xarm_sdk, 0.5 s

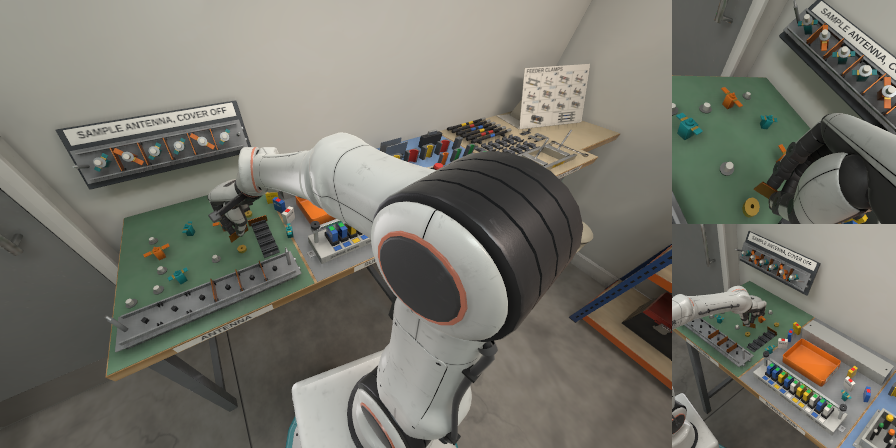R 575 243 94, 6 5 -100, 82 57 8, 0, tips 21 57 176, 34 76 178, 9 77 177, -14 59 80, -31 59 73. Base. Camera 18 131 611, 67 -23 -71, -32 -95 0
arm.set_servo_cartesian([575.0, 243.0, 94.0, 175.4, -0.5, 124.9])
arm.set_gripper_position(0)
arm.move_thumb(21.3, 56.8, 175.9)
arm.move_index(34.0, 76.3, 177.9)
arm.move_middle(8.8, 77.4, 177.3)
arm.move_ring(-13.8, 59.0, 80.3)
arm.move_little(-30.8, 58.9, 73.0)
base.move(0.0, 0.0, 0.0)

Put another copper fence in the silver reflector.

arm.set_servo_cartesian([492.9, 317.9, 94.6, 175.1, -2.8, 158.6])
arm.move_thumb(22.2, 64.9, 173.4)
arm.move_index(32.7, 72.0, 176.6)
arm.move_middle(9.1, 74.6, 176.0)
arm.move_ring(-14.2, 61.9, 78.9)
arm.move_little(-30.6, 59.5, 71.7)
base.move(-0.1, 0.2, 0.0)
